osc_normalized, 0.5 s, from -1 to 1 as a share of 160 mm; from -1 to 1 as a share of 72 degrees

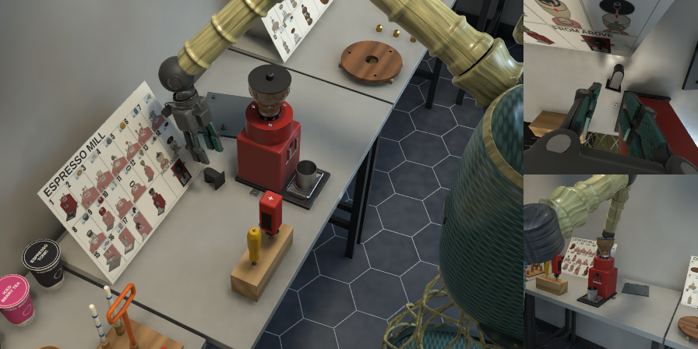R 786 -207 128, -30 14 -94, -42 -91 0, 42. Base. Camera 376 972 1452, 14 -64 -75, -98 -21 0

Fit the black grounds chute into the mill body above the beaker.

[0.030, -0.045, -0.209, 0.000, 0.000, 0.000, 0.24, 0.000, 0.000, 0.000]
